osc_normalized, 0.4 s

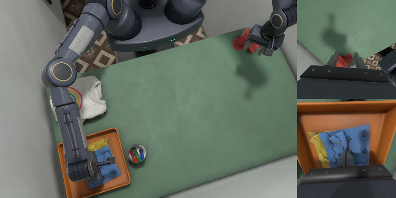R 630 -419 24, 0 0 -100, 100 7 0, 3. L 373 330 172, -1 0 -100, -63 -77 1, 50. Base. Camera 653 -196 984, -24 7 -97, 29 96 0

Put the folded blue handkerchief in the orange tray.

[-0.007, -0.002, -0.006, 0.000, 0.000, 0.000, 0.94, 0.000, 0.000, 0.000, 0.000, 0.000, 0.000, 0.09, 0.000, 0.000, 0.000]
